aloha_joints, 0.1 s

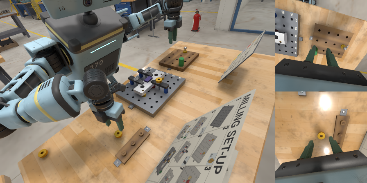R joints 118 52 -82 111 -89 96 -46, 484 -246 72, 0 1 -100, 96 27 1, 52. L joints 143 74 -91 125 -71 104 -126, 379 343 168, -1 0 -100, -2 100 0, 34. Torso joints 367. Base. Camera 812 -376 508, -58 49 -65, 73 66 -15
[2.495, 1.293, -1.581, 2.188, -1.247, 1.818, -2.192, 0.31, 2.063, 0.902, -1.432, 1.936, -1.547, 1.675, -0.809, 0.47, 0.367, 0.000, 0.000, 0.000]

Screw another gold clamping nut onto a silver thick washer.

[2.499, 1.292, -1.578, 2.187, -1.243, 1.822, -2.190, 0.31, 2.043, 0.909, -1.484, 1.945, -1.585, 1.615, -0.814, 0.47, 0.365, 0.000, 0.000, 0.000]
